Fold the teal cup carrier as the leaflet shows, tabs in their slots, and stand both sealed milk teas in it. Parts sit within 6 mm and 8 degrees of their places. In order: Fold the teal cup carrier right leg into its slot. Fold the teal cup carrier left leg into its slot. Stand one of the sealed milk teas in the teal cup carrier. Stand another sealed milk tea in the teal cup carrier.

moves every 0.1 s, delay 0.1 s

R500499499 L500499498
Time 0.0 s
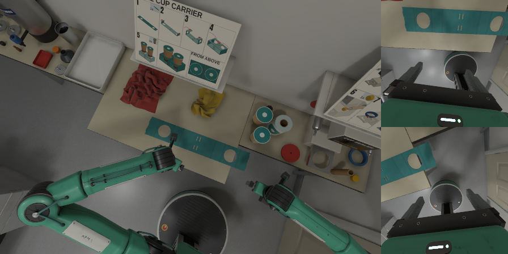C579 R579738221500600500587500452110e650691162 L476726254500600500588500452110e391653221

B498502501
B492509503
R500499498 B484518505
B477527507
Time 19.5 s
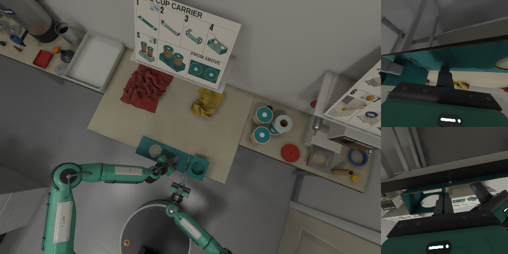C579 R496790240538499593407499538002e542783125 L482795262556570544438500578000e377700238

R498500500
R497501500
R497501500e500499504
R498500500
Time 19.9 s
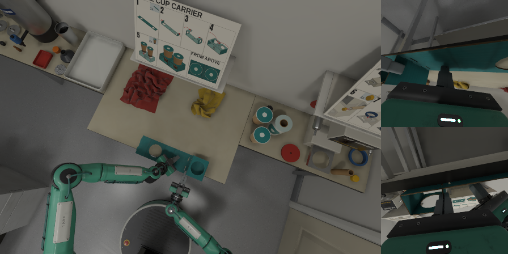C579 R495791240538499593407499538002e542784126 L482795262556570544438500578000e377700238

R498501500
hold
R500501499
R501500499
R502500499
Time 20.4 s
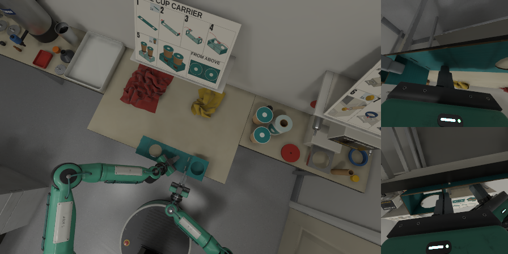C579 R495791240538499593407500538002e542783126 L482795262556570544438500578000e377700238

hold
L499502499500500501500
hold
R501500499500500500510 L499501499
R501499499 L500494499500500500500
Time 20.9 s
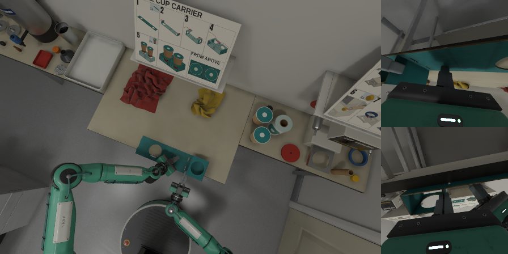C579 R495791240537499593407500537002e542783126 L482795261556570544438500578000e377700238

R500497498 L499487498499499499510
R499496497 L496485497494494493507
R499497496 L492488495488489487512
R497499493 L487490495482483481500
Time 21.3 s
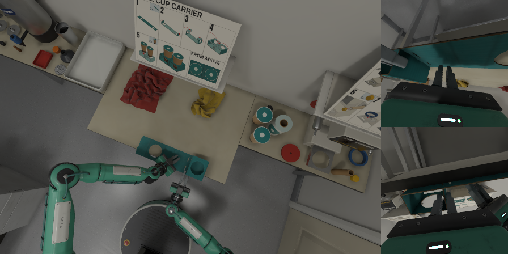C579 R496791239537499593407500537012e543783126 L481792261557570544435505576004e374699238

R495499488 L484488495478479476514
R491500479 L482487495475477474500
R490497474500500500497 L482487495475478474509
R495489478496497501500 L483486495475478474500
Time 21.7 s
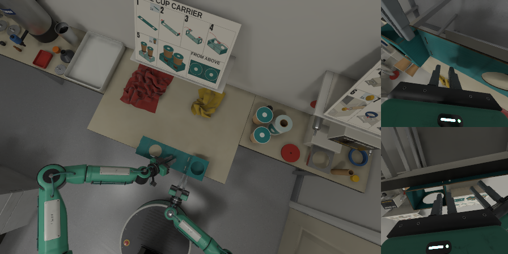C579 R494791234537499593407500537012e543784123 L475787259567563541426548547022e354713234

R503479488492493502500 L482486495474479473509
R510470495487489504492e535476500 L482486495474479473500
R513466499483486504500e542466506 L481487495473480473510
R514471510480485503500e541459514 L480487495473480473500
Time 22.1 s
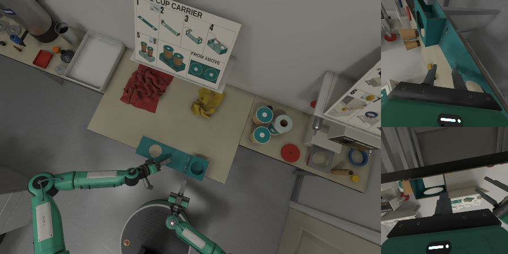C579 R494783228528511595404501529000e551780119 L467782257576550542445584499040e336729224

R515482522478484502500 L479488495473481473510
R516490532478484501500 L479490496472482473500
R517496537478485501500 L478492496472482473510
R518499541478486501500 L478494496472483472500
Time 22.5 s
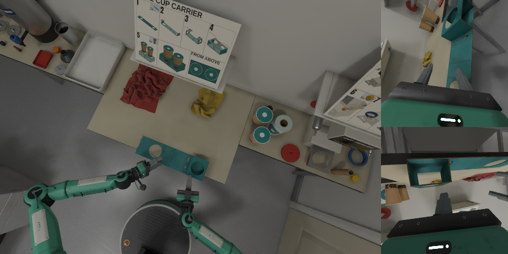C579 R500774237506540591400503505000e567761127 L458777256581537546487587453060e323744210

R518500540481487501500 L478496495472483472500
R516502535487491501500 L477498496472483472500
R512505526493496501500 L477499496472484471500
R506505513 L478501497473484470500
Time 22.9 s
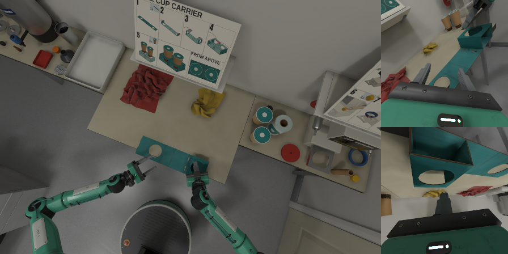C579 R508774254491562578401501487000e572743140 L448776254581525554534555424070e317759191

L478502498474484470500
L478504498475484470500
L478506499475484469500
R500500499 L478507499476484468500
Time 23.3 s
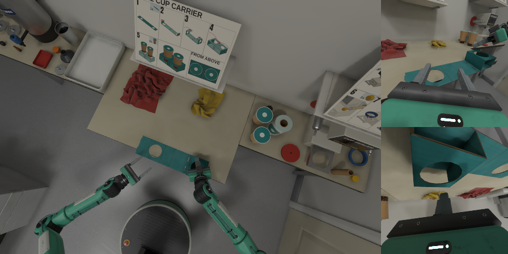C579 R509775258490564576401500486000e571742142 L438777254575513564565501424070e319777166

L479506500478484467500
L480507500479484467500
L481508501479485466500
L483510501481485465500
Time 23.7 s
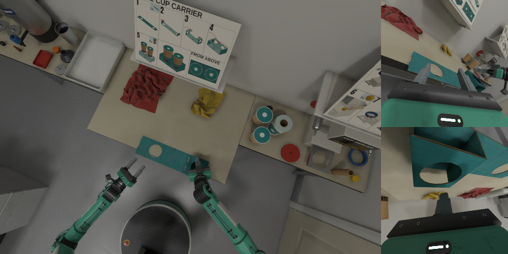C579 R509776258490564576401500486000e571742143 L429781254563504578566445449070e334791140

L485512503482486464500
L488515504482487464500
L491516506483488465500
L495516506486491470500
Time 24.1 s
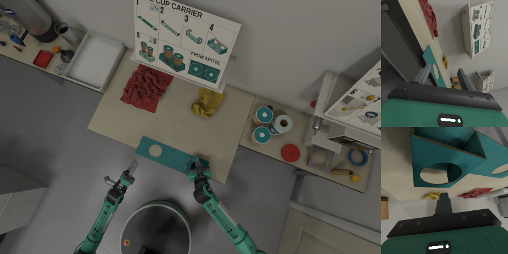C579 R509776258490564576401500486000e571742143 L422786255546499589533407482070e357798122

L498513505490494477500
L499508503494497488500
L500502500498499496500
hold
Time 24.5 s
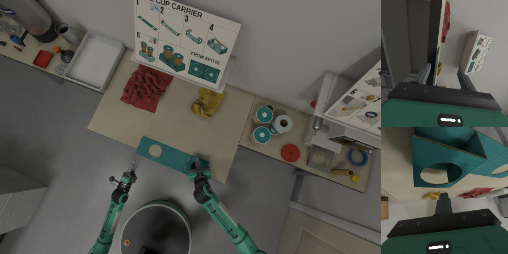C579 R509776258490564576401500486000e571742143 L421792257537500593500400500070e371799118

L499499499
hold
hold
R499504500 L503506509500500500484
R499508500 L506513518500500500472
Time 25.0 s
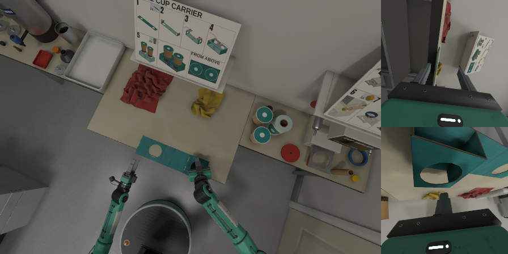C579 R509776258490564576401500486000e571742143 L421792258537500593500400500070e371799117

R499510500 L508513524
R499507500 L508510523500500500460
R499505500 L505505514500500500460
R500504499 L501501504500500500479
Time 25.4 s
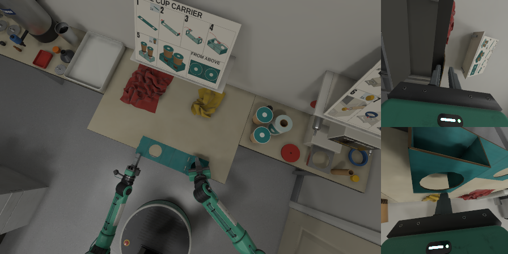C579 R509780258490564576401500486000e570744142 L425798267537500593500400500010e373801127

hold
hold
hold
hold
R499502499 L500493499503500506500
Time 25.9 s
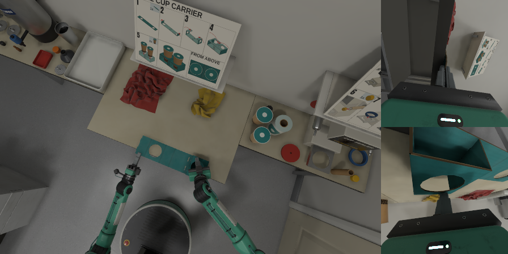C579 R509781258490564576401500486000e570744142 L425798268537500593500400500002e373801128

R499503499 L500486499505500513500
L502479498508500519500
L504476498510500524500
L506475497511500527500e499501505
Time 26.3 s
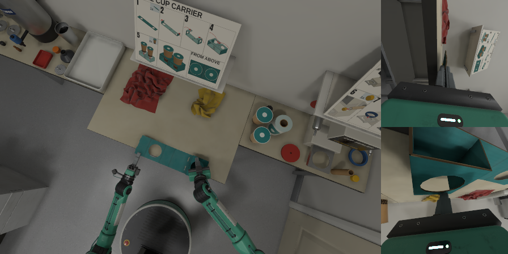C579 R509781258490564576401500486000e570745142 L425793267537500593517402493002e375801128

L507476497512500529500e497501506
L508478496513500530500e497501506
L509481496513500530500e498501506
L510483496512500530500e497501507
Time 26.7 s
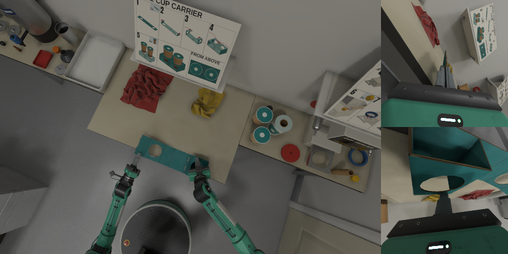C579 R509781258490564576401500486000e570745142 L428783266537500593555420478002e374802129

L511484495512500530500e496500508
L512485495512501530500e495500508
L513487495512501530500e493500510
L513488494512500530500
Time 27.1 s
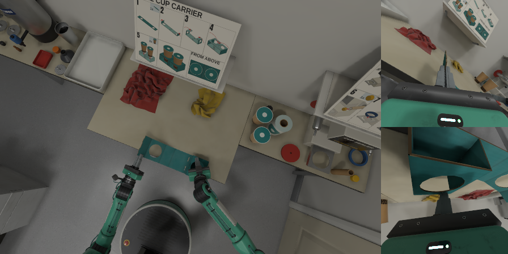C579 R509781258490564576401500486000e570745142 L432776265537500593584456467002e373802132

L514489494512500530500
L514491494512501530500
L514492494512501530500
L514493494512501530500
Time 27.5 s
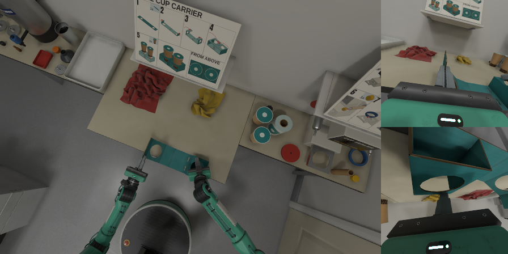C579 R509781258490564576401500486000e570745142 L438772262537500593593503463002e370802136

L515494493512500530500
L515495493512500530500
L515496493512501530500
L516496493512501530500e485496525
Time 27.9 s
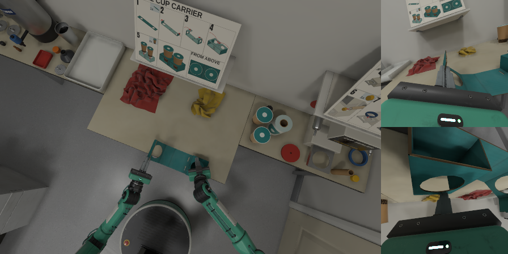C579 R509781258490564576401500486000e570745142 L444769260537500593581549468002e367801142

L518496493512500530500e488496525
L520496492512501530500
L520498491512501530500
L521499491512500530500
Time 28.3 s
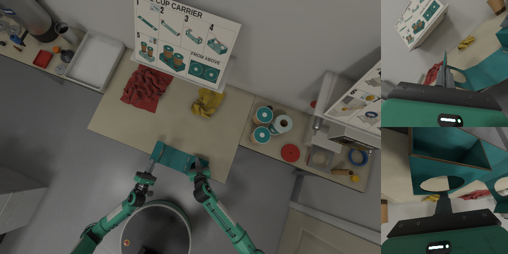C579 R509781258490564576401500486000e570745142 L452768257537500593550584480002e362800151

L522500490512501530500
L523502490512501529500
L523504490512501529500
L524506490512501530500
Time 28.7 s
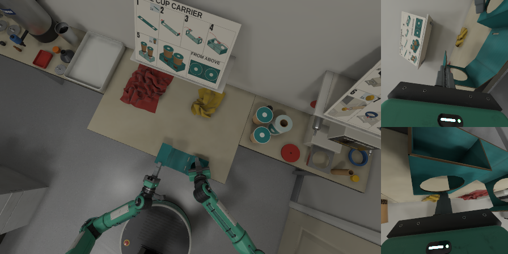C579 R509781258490564576401500486000e570745142 L461768253537500593509600496002e362798160

L525507490512501531500
L524508490512501530500
L523509490512501530500
L523511490512501530500
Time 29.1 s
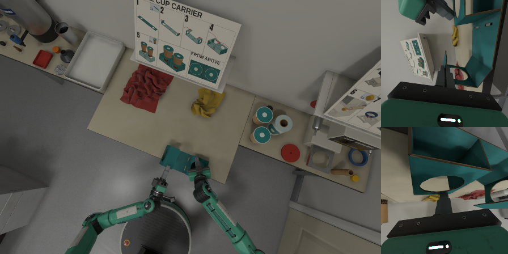C579 R509781258490564576401500486000e570745142 L471771249537500593465593514002e366797168

L523513490512501530500
L522515491512501530500
L520515491512501530500
L518516492512501529500e509495515
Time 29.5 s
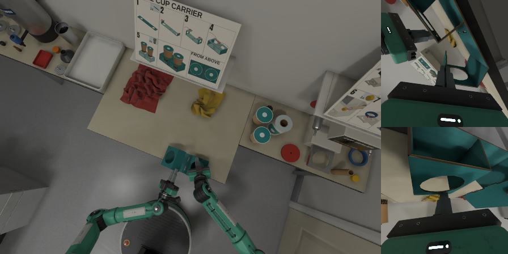C579 R509781258490564576401500486000e570745142 L481777245537500593429565528002e372795173

L515517493511501527500
L511515495509501521500
L508512496506501516500
L504506497504501509500
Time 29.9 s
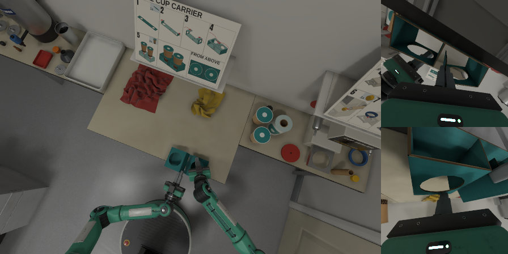C579 R509781258490564576401500486000e570745142 L488784242537500593411528535002e375794177

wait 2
L499499499
hold
L499499499500501500500
L500502498502501504500
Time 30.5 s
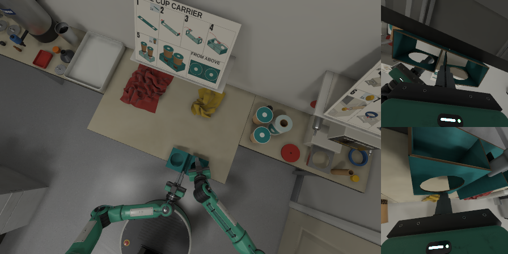C579 R509781258490564576401500486000e570745142 L489786242537500593409520536002e376794178

L502508497505501511500
L503510497506500514500
L501508498505500512500
L500505498503500507500
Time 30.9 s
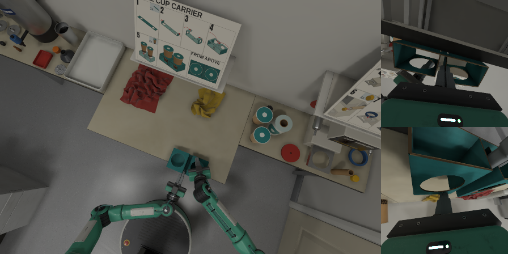C579 R509781258490564576401500486000e570745142 L490789241537500593407507537002e377793179

L500504499502501503500
L500502499
L501500499
L501500498
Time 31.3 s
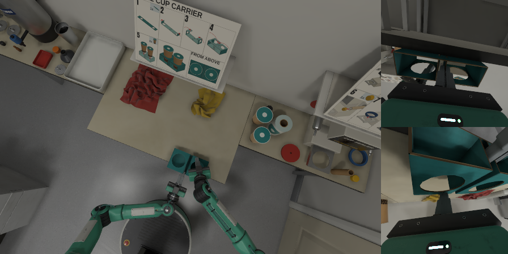C579 R509781258490564576401500486000e570745142 L490791241537500593407500537002e377793179

L502500498
L502501498
L503501498
hold
